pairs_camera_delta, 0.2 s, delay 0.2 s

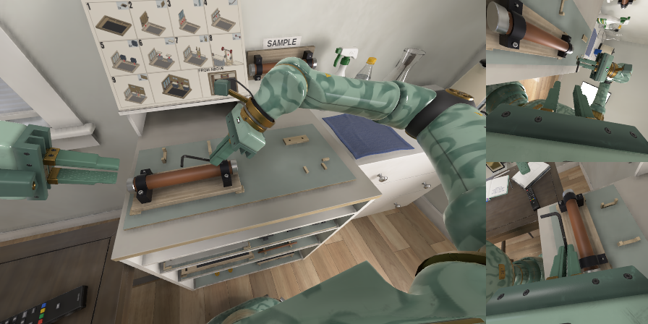R -62 -9 402, -66 60 45, -18 -71 68, 4. L -230 16 302, 80 13 58, 50 -69 -53, 25. Base. Head -20 49. Camera 444, 0 -65 -76

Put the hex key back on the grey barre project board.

R: position x=+48 y=-22 z=+63 rotation rx=-1.5 ry=+16.9 rz=+4.8 grip=-4 | L: position x=-30 y=+7 z=-17 rotation rx=-0.2 ry=+0.2 rz=+0.2 | base forward=+0 left=+0 turn_left=+0.0
